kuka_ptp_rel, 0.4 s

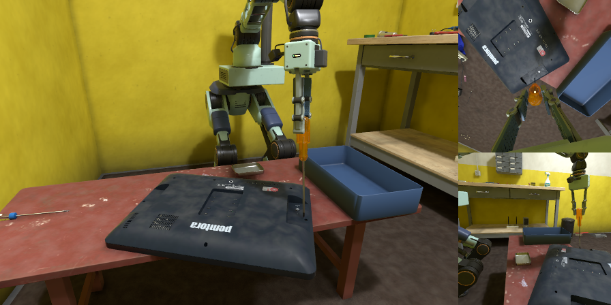R joints 8 64 2 44 -2 63 -51, 750 -88 266, 15 -2 -99, -70 71 -12, 32. Torso joints 122. Camera 1342 -415 443, -91 22 -36, 24 97 -1

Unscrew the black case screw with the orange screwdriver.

PTP_REL {A1 -3.88, A2 -1.70, A3 -8.16, A4 3.71, A5 7.82, A6 -1.93, A7 44.75}
GRIP(0.0)
